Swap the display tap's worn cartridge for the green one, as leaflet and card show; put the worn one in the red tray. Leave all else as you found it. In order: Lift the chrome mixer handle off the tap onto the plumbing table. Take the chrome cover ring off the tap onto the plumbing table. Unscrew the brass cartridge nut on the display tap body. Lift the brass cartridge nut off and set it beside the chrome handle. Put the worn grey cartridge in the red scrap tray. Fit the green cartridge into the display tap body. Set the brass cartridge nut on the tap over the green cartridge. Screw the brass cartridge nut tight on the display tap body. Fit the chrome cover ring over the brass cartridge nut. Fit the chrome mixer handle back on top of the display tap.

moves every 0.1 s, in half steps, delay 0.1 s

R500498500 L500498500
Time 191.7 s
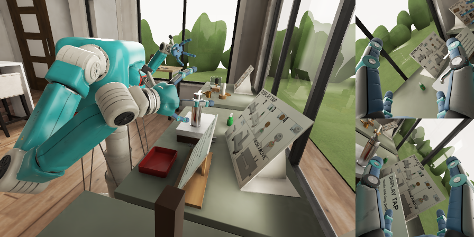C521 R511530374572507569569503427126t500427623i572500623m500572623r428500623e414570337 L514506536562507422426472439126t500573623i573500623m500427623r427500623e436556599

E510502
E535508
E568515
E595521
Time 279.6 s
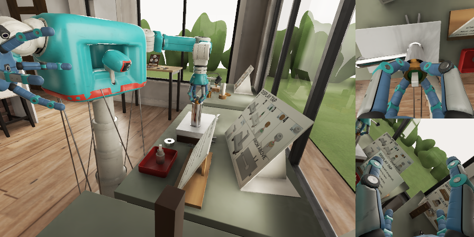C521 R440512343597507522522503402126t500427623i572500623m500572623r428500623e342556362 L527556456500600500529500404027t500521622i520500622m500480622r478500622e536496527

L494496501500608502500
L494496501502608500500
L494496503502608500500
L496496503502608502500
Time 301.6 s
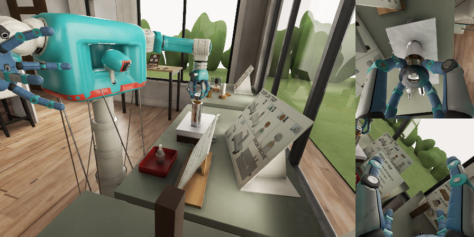C521 R440512343597507522522503402126t500427623i572500623m500572623r428500623e342555362 L527552456500600500404500471040t500526622i528500622m500473622r474500622e535499528

L498508500
L498508502
L498508502
L500508500
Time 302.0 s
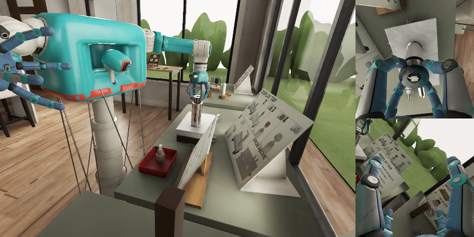C521 R440512343597507522522503402126t500427623i572500623m500572623r428500623e342555362 L527554456500600500404500471040t500526622i528500622m500473622r474500622e535500528

L500508500
L500508500
L498510502
L498510500
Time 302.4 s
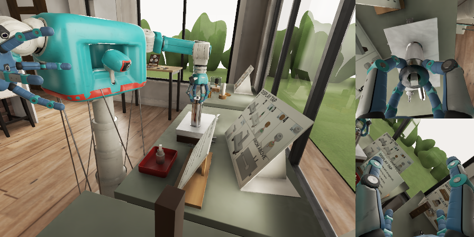C521 R440512343597507522522503402126t500427623i572500623m500572623r428500623e342555362 L527556456500600500404500471040t500526622i528500622m500473622r474500622e535502528

L498512500
L498516502
L498522502
L498526502
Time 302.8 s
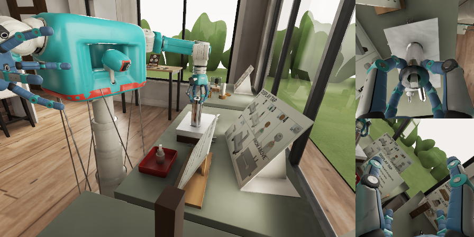C521 R440512343597507522522503402126t500427623i572500623m500572623r428500623e342555362 L527557456501600499404500471040t500526622i527500622m500473622r474500622e535502528

L498528500
L498532500
L498538500
L502500500500500502500
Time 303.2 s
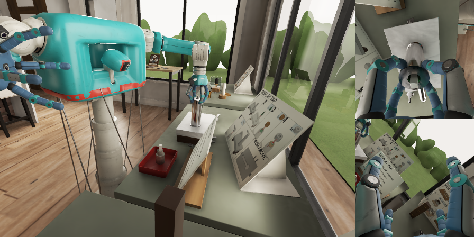C521 R439512343597507522522503402126t500427623i572500623m500572623r428500623e342555362 L527557456501600499404501471040t500526621i527500621m500473622r474500621e535502528

L502498500
hold
hold
R500498500
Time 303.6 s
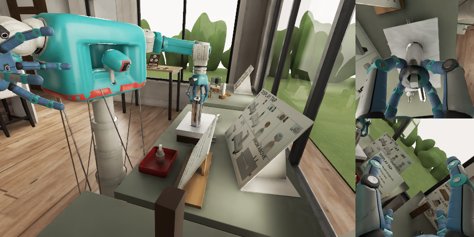C521 R440512343597507522522503402126t500427623i572500623m500572623r428500623e342555362 L527557456500600499404500471040t500526621i527500621m500473622r474500621e535502528

hold
L498500500t500481492i473500488m500528487r527500487
L498498500t500499500i499500500m500501500r501500500
Lt500502500i501500500m500499500r499500500
L498498500t500503500i502500500m500498500r498500500
L498492500t500503500i502500500m500498500r498500500
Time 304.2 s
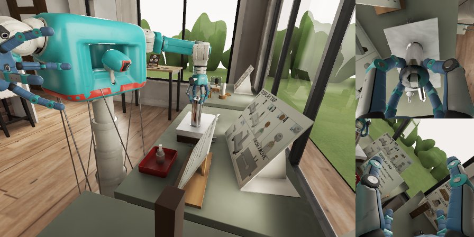C521 R440512343597507522522503402126t500427623i572500623m500572623r428500623e342555362 L527557456500600499404500471045t500529622i530500622m500470623r472500622e535502528

L498480500t500508500i507500500m500492500r491500500
L500468500t500508501i509500501m500490500r489500501
L500458500t500507501i507500501m500492500r492500501
L508456515497500494500t500500501i501500501m500500501r499500501
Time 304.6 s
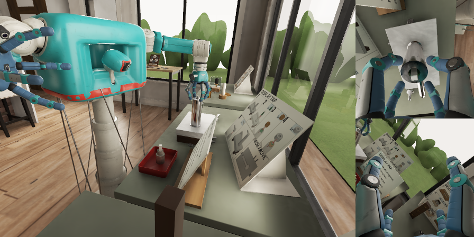C521 R440512343597507522522503402126t500427623i572500623m500572623r428500623e342555362 L527552456500600499404500471059t500536622i536500623m500463623r464500623e535500528

L527464542490500485500m500502500r502500500
L546478570486500476500t500498500m500503500
L557494590484502466500
L562510597488502463500
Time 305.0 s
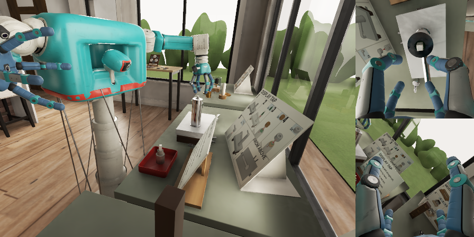C521 R440512343597507522522503402126t500427623i572500623m500572623r428500623e342555362 L535546467514599491405511470058t500535623i536500623m500464623r464500623e532494540

L562524597495502466500
L562540593502502473500
L559556588507502483500
L553570579509500494500
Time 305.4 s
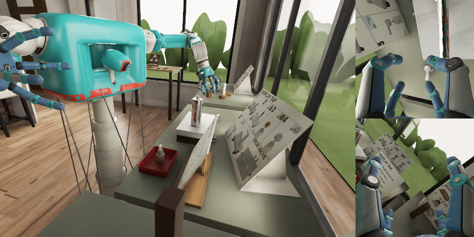C521 R440512343597507522522503402126t500427623i572500623m500572623r428500623e342555362 L549553488536592488410532471058t500535623i536500623m500464623r464500623e520489562

L548582571511500508500
L545590564511502520500
L540596558511502531500
L537598553510502537500
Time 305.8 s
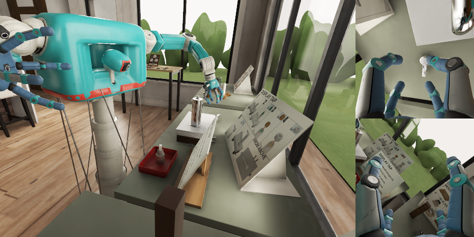C521 R440512343597507522522503402126t500427623i572500623m500572623r428500623e342555362 L560573503527596496407525475058t500535623i536500623m500464623r464500623e517492566

L534594549508502539500
L526578538505502532500
L514552522503500518500
L506528509501500508500
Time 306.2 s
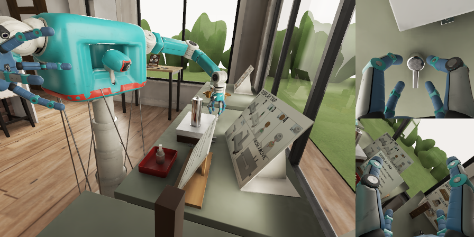C521 R440512343597507522522503402126t500427623i572500623m500572623r428500623e342555362 L566592512502600500403502477058t500535623i536500623m500464623r464500623e521503560

hold
hold
L500498500
hold
L500508502
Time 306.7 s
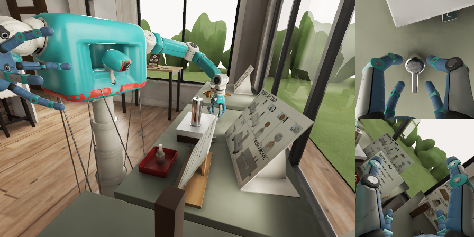C521 R440512343597507522522503402126t500427623i572500623m500572623r428500623e342555362 L566594513500600500403500477058t500535623i536500623m500464623r464500623e522506559

L498526502500504500500
L498536502t500495500i495500500m500505500r505500500e502518489
L500534502e502516489
L500522500t500495500i495500500e503512491
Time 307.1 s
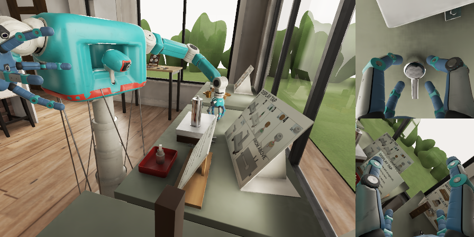C521 R440512343597507522522503402126t500427623i572500623m500572623r428500623e342555362 L566600513500600501402500478056t500535623i535500623m500465623r465500623e523509557

L498508500t500495500i494500500m500505500r505500500
L500500500t500495500i495500500m500505500r505500500
Lt500495500i495500500
Lt500495500i494500500m500505500r505500500
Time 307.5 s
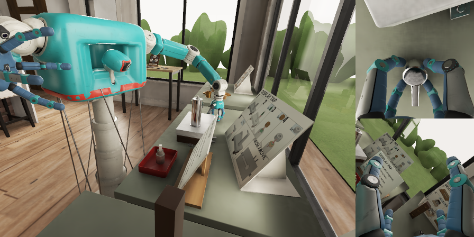C521 R440512343597507522522503402126t500427623i572500623m500572623r428500623e342555362 L566603513500600501402500478044t500528623i529500623m500471623r471500623e523511556

Lt500497500i494500500m500505500r505500500
Lt500501500i494500500
Lt500499500i498500499m500501500r501500500
Lt500484493i478500489m500521490r520500490
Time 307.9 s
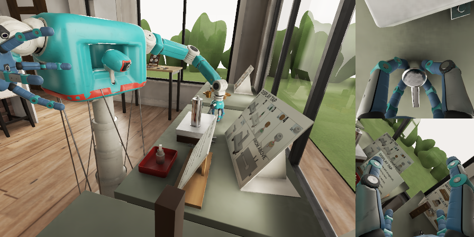C521 R440512343597507522522503402126t500427623i572500623m500572623r428500623e342555362 L566603513500600500402500478038t500525623i525500624m500474623r474500623e523511556

Lt500471484i461500473m500537475r537500475
Lt500465474i454500458m500546460r546500460
L498492500t500466475i455500460m500544462r544500462
L498484500t500471481i460500469m500539471r539500471
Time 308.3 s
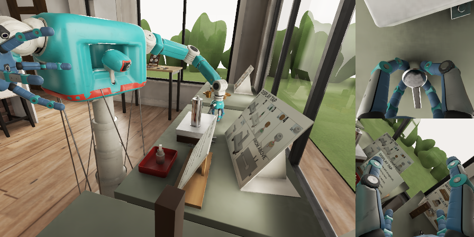C521 R440512343597507522522503402126t500427623i572500623m500572623r428500623e342555362 L566603513500600500402500478032t500522622i522500623m500476622r477500622e523511556

L495462495499500492500t500476486i465500476m500534478r534500478
L489432484497498482500
L479406471496496472500t500474485i463500474m500536476r536500476
L469394460494494464500t500471481i459500469m500540471r540500471
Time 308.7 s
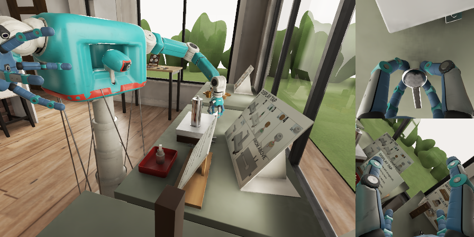C521 R440512343597507522522503402126t500427623i572500623m500572623r428500623e342555362 L565595512506600500403506478032t500522622i523500623m500476622r477500622e522505560

L464390453492492463500t500468478i457500463m500543466r542500466
L464388451489492467500t500467476i456500460m500544463r544500463
L464390451486492476500
L461394448488492486500i456500461
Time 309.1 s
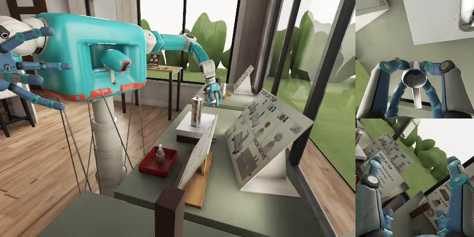C521 R440512343597507522522503402126t500427623i572500623m500572623r428500623e342555362 L559571502532594495409530472032t500522622i522500622m500477622r477500622e517492567

L458402438487492496500
L452412429489492508500
L446428418493494519500
L441444408496494527500
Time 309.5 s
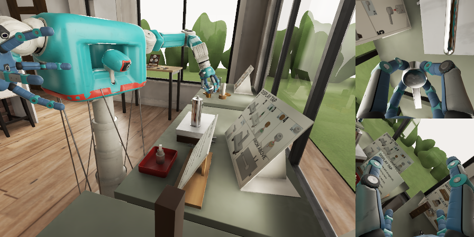C521 R440512343597507522522503402126t500427623i572500623m500572623r428500623e342555362 L549550489537592489412531463032t500522622i522500622m500477622r477500622e518486565

L435462401503494534500e561522401
L433478399510494537500e561524379
L438494407514494534500e549528377
Re500502500 L449510423514494526500e531528394
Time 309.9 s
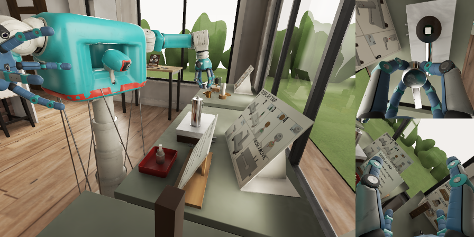C521 R440512343597507522521503402126t500427623i572500623m500572623r428500623e342555362 L535541468514599492409510460032t500522622i522500622m500477622r477500622e531491544

L465516449511496516500
L485514480
L496510499500500502500
L498504502
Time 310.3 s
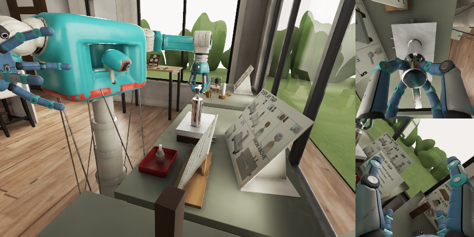C521 R440512342597507522522503402126t500427623i572500623m500572623r428500623e342555362 L527545456500600500410500457032t500522622i522500622m500477622r477500622e535496527

hold
L500498500
hold
hold
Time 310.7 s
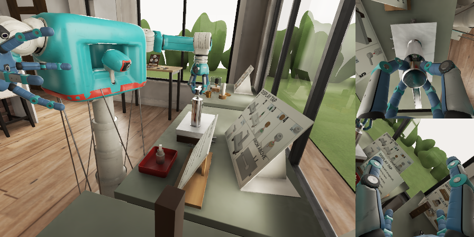C521 R440512343597507522522503402126t500427623i572500623m500572623r428500623e342555362 L527546456500600500410500457032t500522622i522500622m500477622r477500622e535496528

L498498500500502500500
L498502500502510500500
L498506502502516502500
L500508502502512502500i456499461r543499464
L500510500
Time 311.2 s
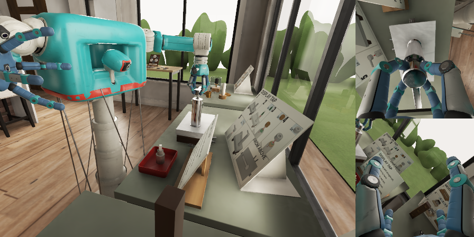C521 R440512342597507522522503402126t500427623i572500623m500572623r428500623e342555362 L527546456500600501407500463032t500522622i522500622m500477622r477500622e536497527

L498510500
L498508502
L498508502
L500508500
